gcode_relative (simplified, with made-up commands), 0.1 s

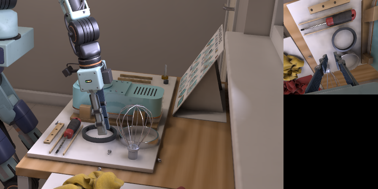R 472 -327 806, 22 1 -98, 4 100 1, 27. Base. Camera 687 -1519 1366, -8 93 -35, 99 11 6

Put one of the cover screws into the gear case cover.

G91 G1 X4.5 Y-9.4 Z-8.8 A0.0 B-0.5 C-0.1 S27.2
